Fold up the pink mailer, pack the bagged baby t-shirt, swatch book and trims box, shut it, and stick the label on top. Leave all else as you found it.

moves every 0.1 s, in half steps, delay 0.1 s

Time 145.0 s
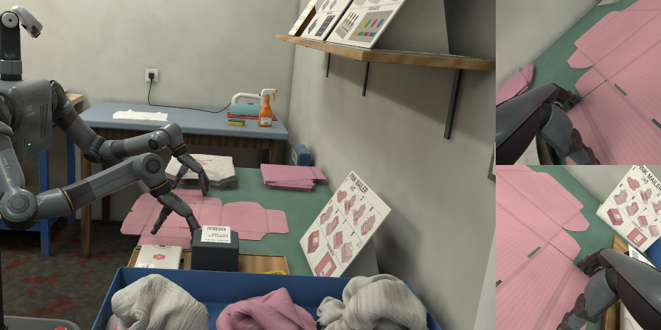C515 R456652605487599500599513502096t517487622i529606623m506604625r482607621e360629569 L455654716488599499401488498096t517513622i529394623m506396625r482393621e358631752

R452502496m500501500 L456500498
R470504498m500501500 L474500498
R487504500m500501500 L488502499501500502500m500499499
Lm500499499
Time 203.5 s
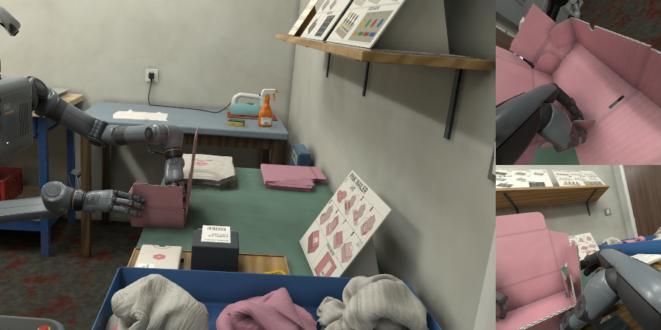C515 R423640626572547551569458441089t516494623i528598625m506600624r483599622e287646597 L448653689521596520491482598027t515469623i523456616m506394623r487455609e364614749

R525484525469486501500t501500501i500501500e554496435
R522488520470484502500t502501501e555488428
R516494514470482502500e554480422
R513498511472480503500t502503501i500500499 L499528507502500508500
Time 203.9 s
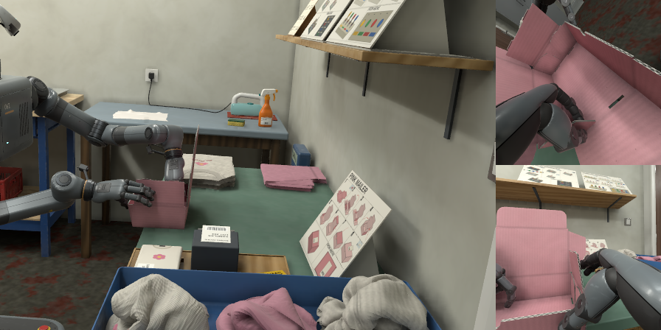C515 R427636630566559546575447460092t516491623i528599625m506600624r483599622e299645582 L448653689521596520491482598028t515469623i523456616m506394623r487455609e364614749

R514498513473478505500
R513500516472478508500t501503501
R510502519473480512500
R511504521473480514500t500504501
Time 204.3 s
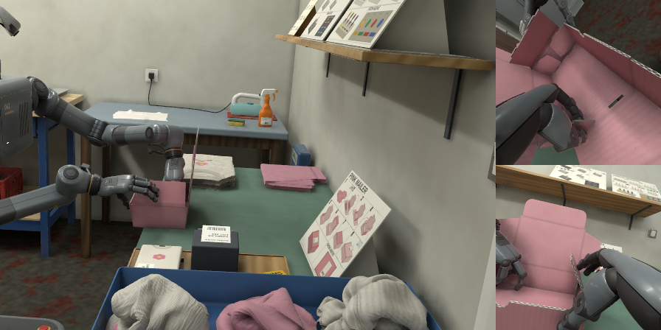C515 R429636633557570542581444484091t518492624i528599624m506600624r483599622e311637566 L448653689520596519491482598028t515469623i523456616m506393623r487455608e365614749

R512506523473478514500
R512508523476478515500i500500501e568442457
R510512524476478515500t500503500e568440466
R509514522474478516500i500499501
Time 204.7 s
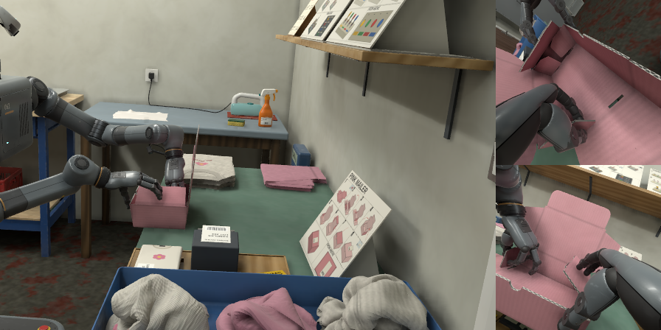C515 R429637637544583535587451507090t517494624i529600624m506600624r483599622e326626555 L448653689520596519491482598028t515469623i523456616m506393623r487455608e365614749

R508516519475480518500
R507516514476480519500i500498500
R505514509476478519500t499500500
R502514504476476519500t499498500m500498501
